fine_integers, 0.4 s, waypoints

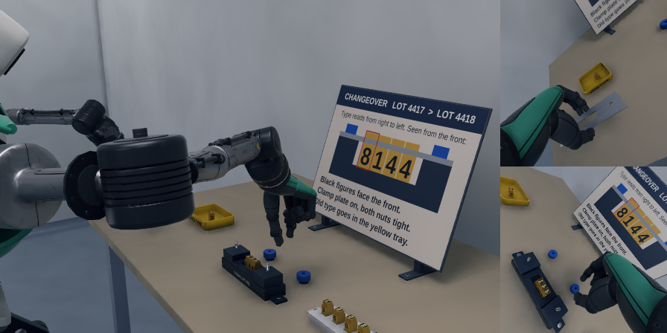R 541 -195 101, 1 2 -100, 89 46 2, 12, tips 15 28 124, 15 66 126, 6 44 74, -10 40 66, -22 39 60. L 419 235 86, 0 0 -100, -100 -1 0, 30, tips 15 -23 124, 23 -68 125, 7 -69 126, -10 -43 56, -22 -41 51. Base. Camera 11 -1055 511, 46 85 -27, 87 -48 -4
54127,-19456,10090,16377,26794,361,1220,1456,2787,12431,1532,6645,12575,620,4368,7412,-1014,4023,6584,-2170,3884,5977,41928,23494,8576,22280,-22095,33,3042,1534,-2330,12414,2325,-6838,12507,669,-6905,12564,-1022,-4292,5615,-2187,-4134,5105,0,0,0

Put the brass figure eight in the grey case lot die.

53468,-35109,9738,20883,23405,300,1266,1467,2770,12434,1445,6677,12569,631,4410,7346,-1026,4055,6496,-2122,3932,5948,41929,23490,8598,22285,-22096,18,1589,1839,-4737,11707,2159,-5363,12046,626,-6024,12299,-1057,-4244,5572,-2118,-4051,5168,0,0,-1
